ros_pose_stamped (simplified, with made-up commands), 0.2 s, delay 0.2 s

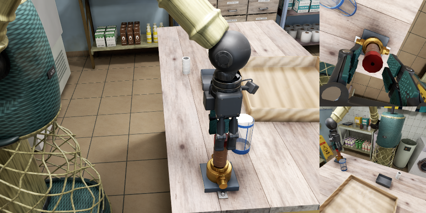R 768 -316 1021, 0 0 -100, 15 -99 0, 53. Camera 676 -892 1511, -9 82 -57, 100 7 -5
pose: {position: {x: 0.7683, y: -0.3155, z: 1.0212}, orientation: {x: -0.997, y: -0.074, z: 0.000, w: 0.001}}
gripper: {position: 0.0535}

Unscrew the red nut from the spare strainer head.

pose: {position: {x: 0.7684, y: -0.3159, z: 1.0179}, orientation: {x: -0.998, y: -0.060, z: 0.000, w: 0.000}}
gripper: {position: 0.0220}
